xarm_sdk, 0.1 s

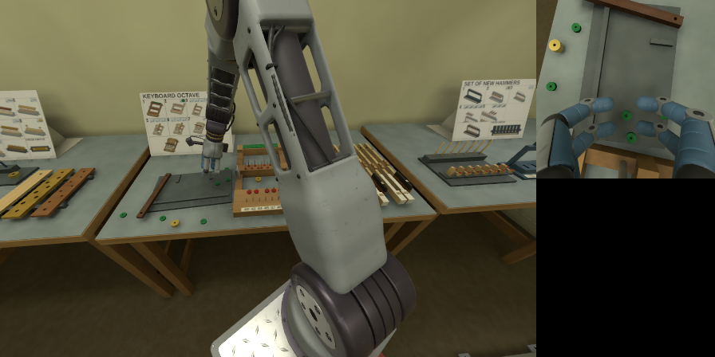R 868 24 80, 9 33 -94, 95 -30 -1, 27, tips 18 -21 131, 18 22 131, -18 22 131, -18 -22 131. Base. Head -35 43. Camera 290 142 542, 60 -42 -68, -58 -82 0
arm.set_servo_cartesian([868.5, 24.4, 80.4, -179.3, -20.2, 72.4])
arm.set_gripper_position(181)
arm.move_thumb(18.4, -21.2, 130.6)
arm.move_index(18.4, 21.7, 130.6)
arm.move_middle(-18.4, 21.7, 130.6)
arm.move_ring(-18.4, -21.6, 130.6)
base.move(0.0, 0.0, 0.0)
head.move(-35.2, 42.5)

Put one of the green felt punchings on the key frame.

arm.set_servo_cartesian([867.4, 22.9, 43.9, -179.4, -25.9, 69.5])
arm.set_gripper_position(185)
arm.move_index(18.4, 21.6, 129.8)
arm.move_middle(-18.4, 21.6, 129.8)
arm.move_ring(-18.4, -21.6, 129.8)
base.move(0.1, 0.1, 0.0)
